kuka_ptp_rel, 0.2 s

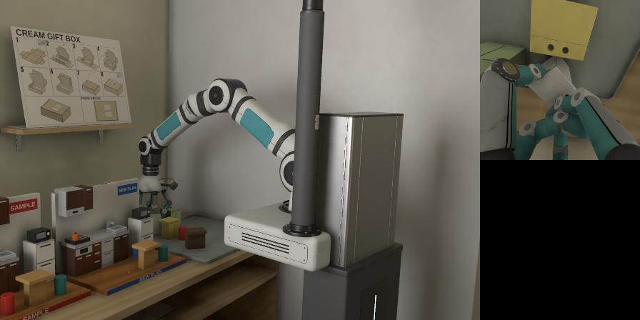R joints -1 51 72 0 57 -54, 722 15 76, 1 0 -100, 58 82 1, 42, tips 0 -43 147, -13 4 121, 12 19 148, -12 19 148, 20 7 93. Torso joints 636. Base. Camera -687 1110 534, 66 -74 -14, -74 -67 3

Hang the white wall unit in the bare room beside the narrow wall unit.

PTP_REL {A1 -0.13, A2 -1.62, A3 0.00, A4 -0.06, A5 1.72, A6 0.67}
GRIP(28.3)
SET_thumb({thumb_x 0.0, thumb_y 2.8, thumb_z 0.1})
SET_middle({middle_x 0.2, middle_y -2.6, middle_z -2.1})
SET_ring({ring_x -1.0, ring_y -1.0, ring_z 0.0})
